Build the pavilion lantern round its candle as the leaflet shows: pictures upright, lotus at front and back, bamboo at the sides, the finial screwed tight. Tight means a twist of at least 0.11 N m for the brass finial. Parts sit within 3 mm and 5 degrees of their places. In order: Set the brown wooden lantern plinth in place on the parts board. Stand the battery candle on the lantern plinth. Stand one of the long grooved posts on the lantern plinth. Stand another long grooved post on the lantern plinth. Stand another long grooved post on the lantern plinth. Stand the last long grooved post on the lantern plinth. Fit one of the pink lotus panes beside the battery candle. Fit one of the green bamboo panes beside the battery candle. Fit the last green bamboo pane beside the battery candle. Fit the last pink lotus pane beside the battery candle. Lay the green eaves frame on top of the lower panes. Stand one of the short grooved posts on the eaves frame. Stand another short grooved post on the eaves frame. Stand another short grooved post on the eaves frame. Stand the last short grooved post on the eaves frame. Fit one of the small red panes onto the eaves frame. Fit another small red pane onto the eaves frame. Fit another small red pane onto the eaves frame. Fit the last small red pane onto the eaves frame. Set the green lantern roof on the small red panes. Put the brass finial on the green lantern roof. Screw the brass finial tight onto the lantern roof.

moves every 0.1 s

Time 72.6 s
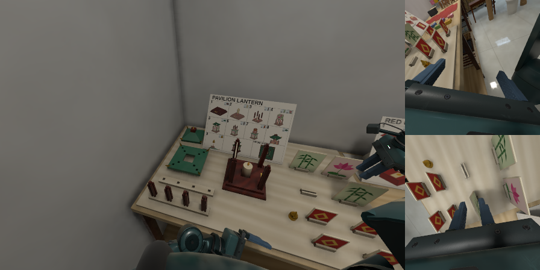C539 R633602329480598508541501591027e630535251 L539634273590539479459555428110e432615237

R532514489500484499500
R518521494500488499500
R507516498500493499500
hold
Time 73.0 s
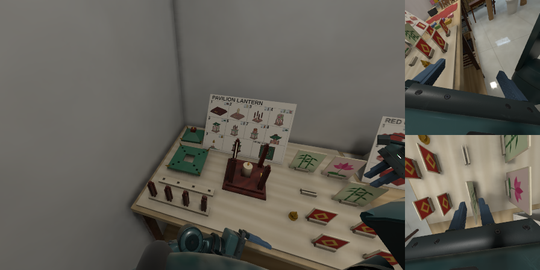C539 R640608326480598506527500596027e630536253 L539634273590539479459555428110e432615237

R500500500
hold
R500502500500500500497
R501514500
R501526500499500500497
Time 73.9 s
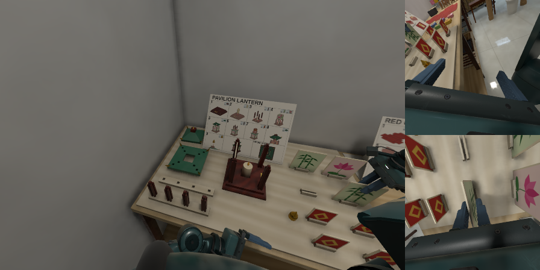C539 R640620326480598505527501596017e630537258 L539634273590539479459555428110e432615237

hold
hold
R500500500500500500483
hold
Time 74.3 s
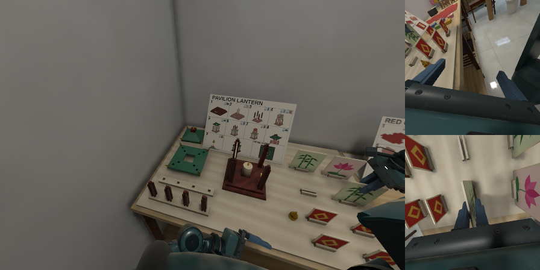C539 R640621326480598505527501596008e630537258 L539634273590539479459555428110e432615237

hold
hold
R499492500
R498479501
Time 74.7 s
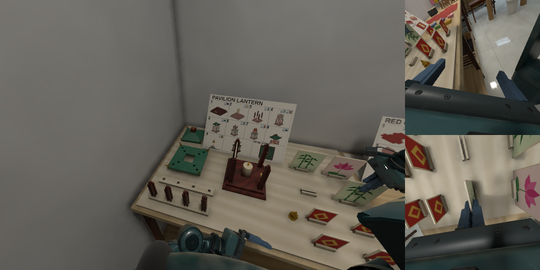C539 R640620326480598505527501596004e629537257 L539634273590539479459555428110e432615237

R490469505
R476468512
R464470517
R460473519
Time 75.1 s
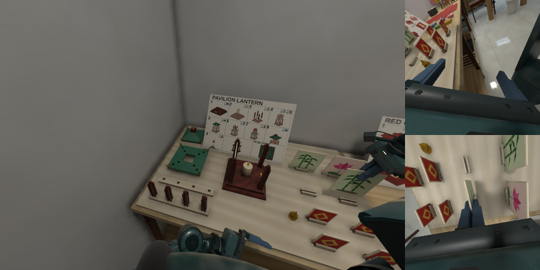C539 R631607331480598505527501596004e630536256 L539634273590539479459555428110e432615237

R459474520
R460474520
R460473520
R459474520
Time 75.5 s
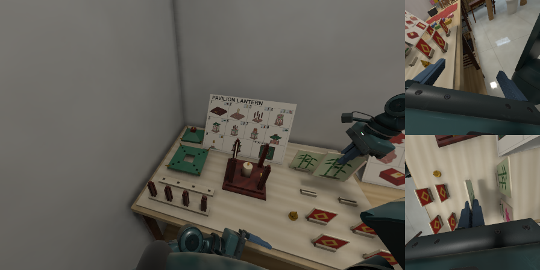C539 R614595339480598505527501596004e629537261 L539634273590539479459555428110e432615237

R460474519
R459474519
R459474520
R459474520
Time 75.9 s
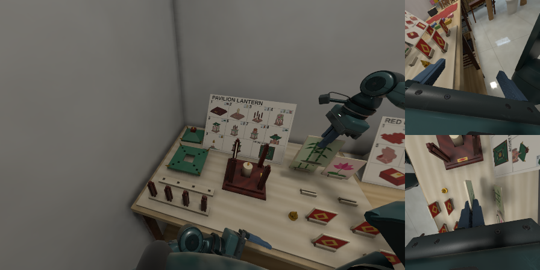C539 R596584347480598505527501596004e627539272 L540634273590539479459555428110e432615237

R460474520
R460475520
R459477520e483499535 Le500500501
R457480521
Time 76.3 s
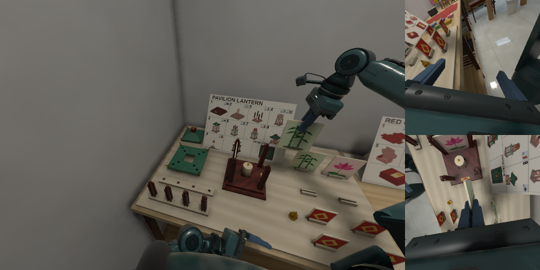C539 R579574355480598505527501596004e620541287 L540634273590539479459555428110e432615237

R456484522
R455491522
R454497522
R454502522
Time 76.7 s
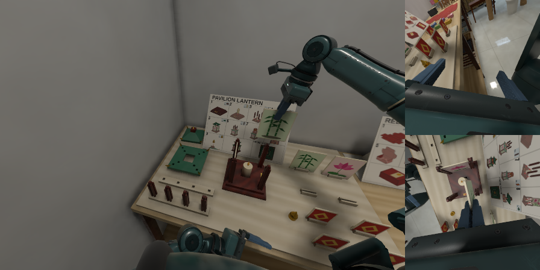C539 R560569365480598505527501596004e609540302 L539634273590539479459555428110e432615237

R462510518
R477519511501501500500
R490519505
R498510502
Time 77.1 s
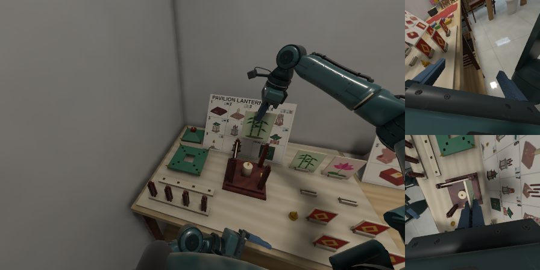C539 R549575370480598505528500596004e602542308 L539634273590539479459555428110e432615237

hold
R500500500
R500500499
R500501499
R500502500499500500500
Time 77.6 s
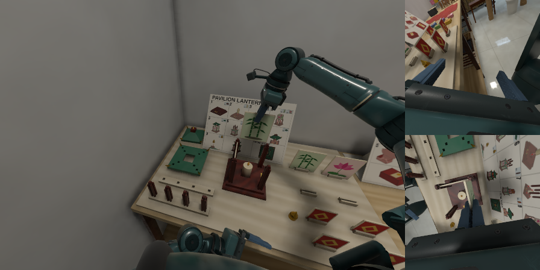C539 R548576370480598506528500596004e602542308 L539634273590539479459555428110e432615237

R500505500
R500509500
R500512500
R500512500
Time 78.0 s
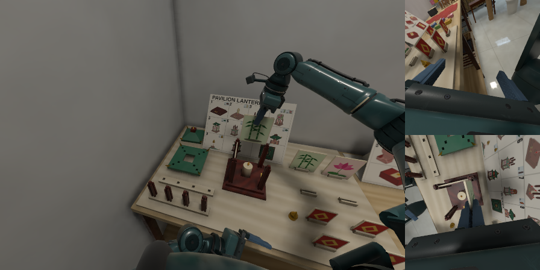C539 R548580370480598505528501596004e602544308 L539634273590539479459555428110e432615237

R500508500
R500504500
hold
hold
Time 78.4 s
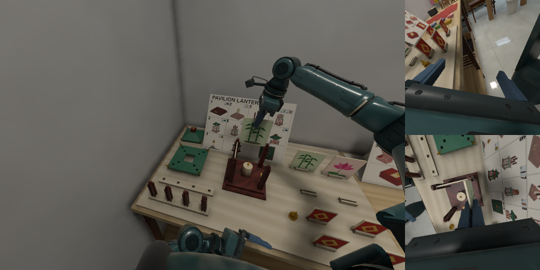C539 R548582370480598505528501596004e603545308 L539634273590539479459555428110e432615237

hold
R500509500e503499497
R500521500
R500530500
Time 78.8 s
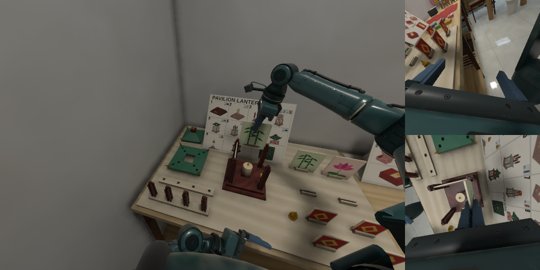C539 R548588370480598505528501596004e603545308 L539634273590539479459556428110e432615237

R500533500
R500534499
R500535499
R500534500
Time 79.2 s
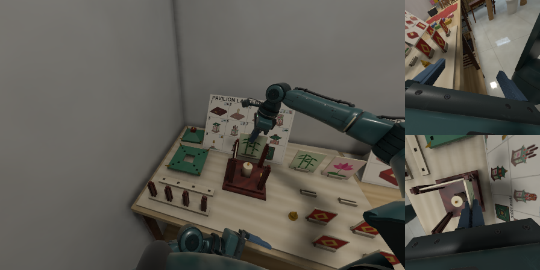C539 R548603370480598505528501596004e604550306 L539634273590539479459555428110e432615237

R501533500
R500527500
R500520500500500500514
R500511500
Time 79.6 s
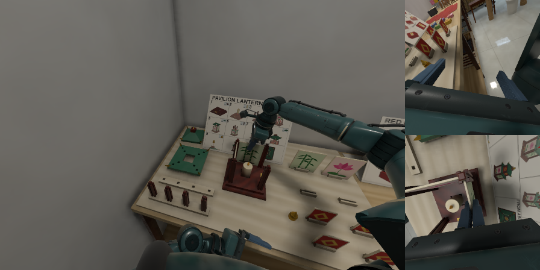C539 R548613370480598505528501596009e603554306 L539634273590539479459555428110e432615237

hold
hold
hold
hold
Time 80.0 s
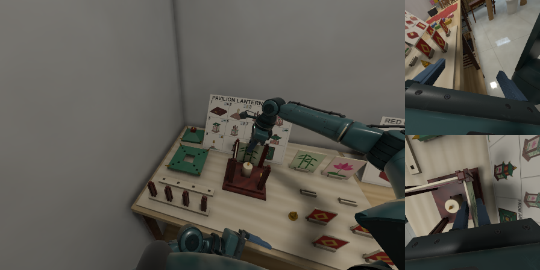C539 R548614370480598505528501596018e603555306 L539634273590539479459555428110e432615237

R500484500
R502468500
R513460499
R526461498500500500503e513483491
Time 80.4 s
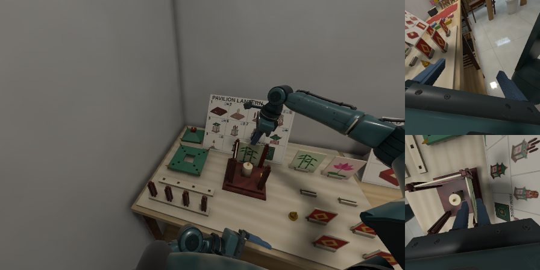C539 R552601370480598505528501596019e605551305 L540634273590539479459555428110e432615237

R539470498e516484487
R547481498
R552493497
R554503497
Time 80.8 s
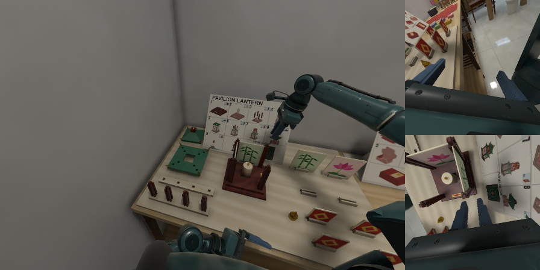C539 R572594369480598505528501596021e612546298 L539634273590539479459556428110e432615237

R553510497
R552513497500500500503
R552516497
R552516497
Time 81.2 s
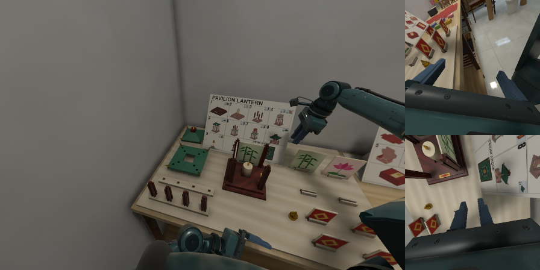C539 R594600368480598505528501596024e617546292 L539634273590539479459555428110e432615237

R552517497
R549517498
R539517498
R527515499501500500503
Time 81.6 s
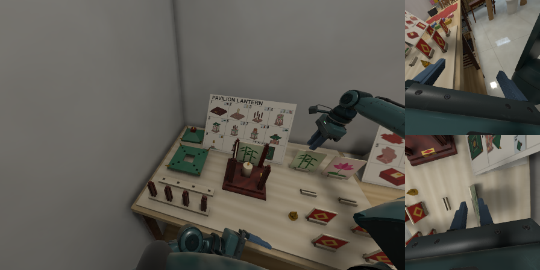C539 R613607367479598505528501596025e618547290 L539634273590539479459555428110e432615237

R514510499
hold
hold
hold
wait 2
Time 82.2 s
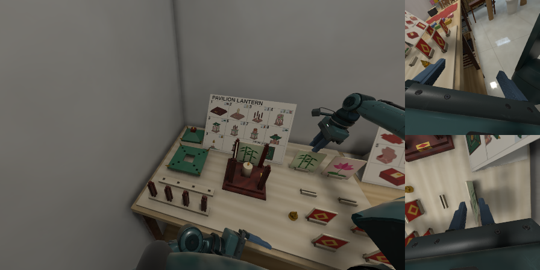C539 R615609367480598506528500596027e618548289 L539634273590539479459555428110e432615237

R506495499
R512492497
R515497496
R512505497
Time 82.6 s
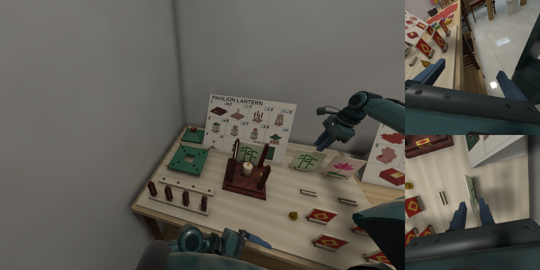C539 R619607366480598506528500596027e619547289 L539634273590539479459555428110e432615237

R507507498
hold
hold
hold
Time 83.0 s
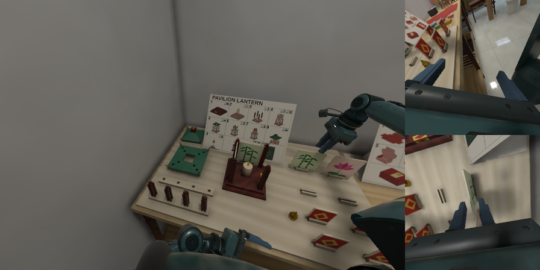C539 R621609366480598506528500596027e619548289 L540634273590539479459555428110e432615237

R494495502
R488492504
R485497505
R487506504499500499500
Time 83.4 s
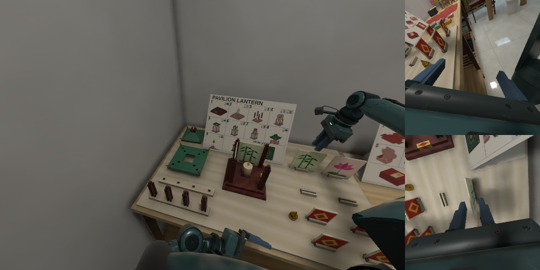C539 R616607367480598506528500596027e619547289 L540634273590539479459556428110e432615237

R493507502
hold
R500500500
hold
R500503500500500501497
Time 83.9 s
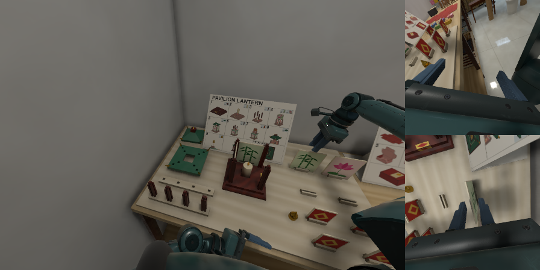C539 R615608367481598505528501596027e618548290 L539634273590539479459555428110e432615237

R500514500
R500526500501500500497e499503502
R500528500
R501522500500500500496
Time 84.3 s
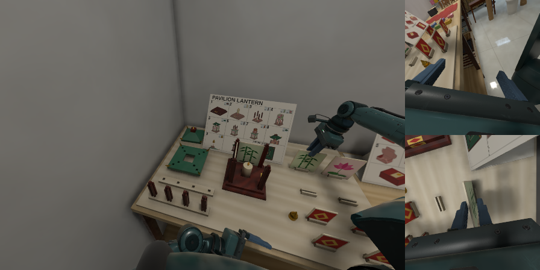C539 R615617367480598506528500596021e617549291 L539634273590539479459555428110e432615237

R500514500
R500506500
hold
R500500500
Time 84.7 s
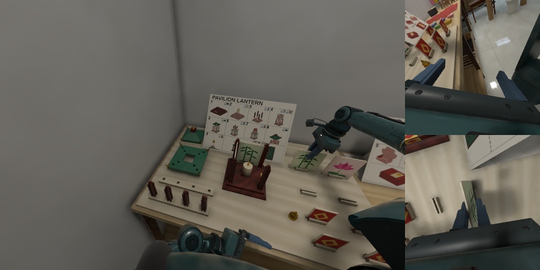C539 R615621367480598505528501596017e617551292 L539634273590539479459555428110e432615237

R500500500500500500483
hold
hold
hold
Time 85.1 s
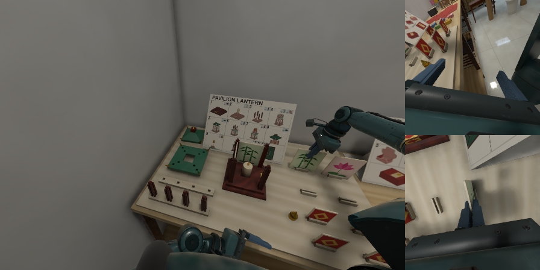C539 R615621367480598505528501596004e617551292 L539634273590539479459555428110e432615237

R500498500
R499486500
R495472499
R483466494
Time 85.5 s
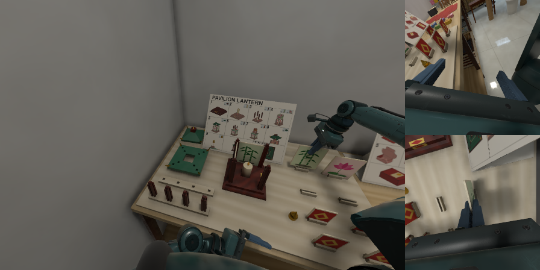C539 R614613367480598505528501596004e618549290 L539634273590539479459555428110e432615237

R470467490
R463469487
R461470486
R461471486
